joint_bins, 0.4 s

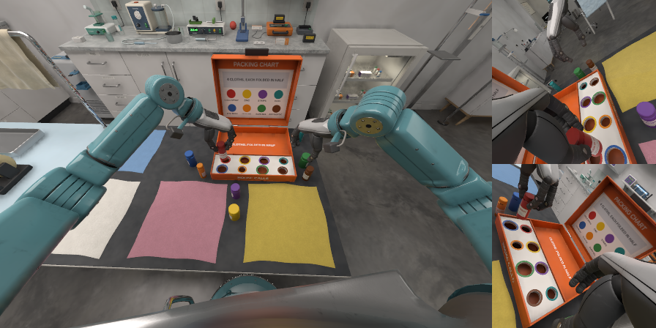R joints 44 52 -29 128 52 -86 30, 470 -230 152, 0 0 -100, 94 34 0, 53, tips 15 13 124, 21 81 126, 4 81 125. L joints 69 17 -50 84 72 -80 -26, 533 15 140, -1 0 -100, -21 98 0, 20, tips 15 -27 124, 21 -62 126, 3 -62 125. Torso joints 276. Base. Head -8 52. Camera 155 -10 524, 61 -9 -79, -14 -99 0

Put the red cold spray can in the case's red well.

128 128 128 128 128 128 128 142 128 128 128 128 128 128 128 128 128 127 118 126 97 121 142 115 15 128 128 128 128 128 128 128 128 128 128 128 128 128 128 128
